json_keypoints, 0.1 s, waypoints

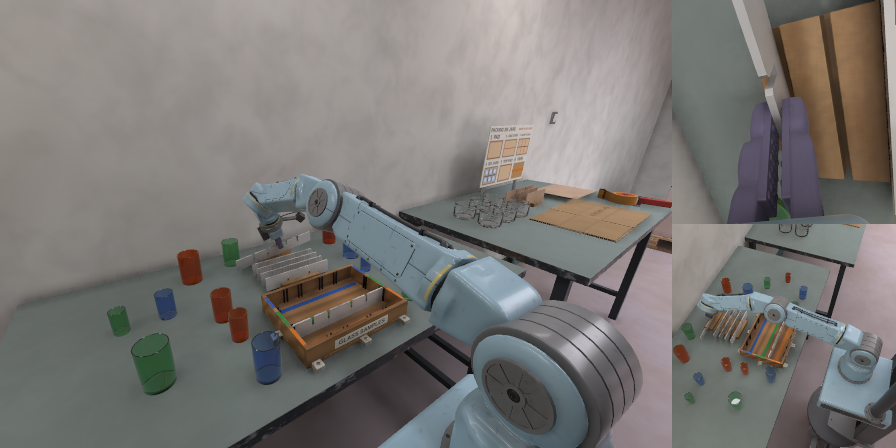R 833 -54 64, 26 -35 -90, -96 2 -29, 4. Base. Camera -4 315 476, 76 -54 -35, -58 -82 1
{"arm": {"points": [801.6, -11.8, 172.1, 844.3, -54.5, 67.8, 821.6, -54.0, 61.0]}, "base": [0.0, 0.0, 0.000]}

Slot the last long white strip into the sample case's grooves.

{"arm": {"points": [797.7, -12.0, 200.3, 828.1, -61.7, 94.9, 809.4, -57.2, 89.3]}, "base": [0.0, 0.2, -0.001]}
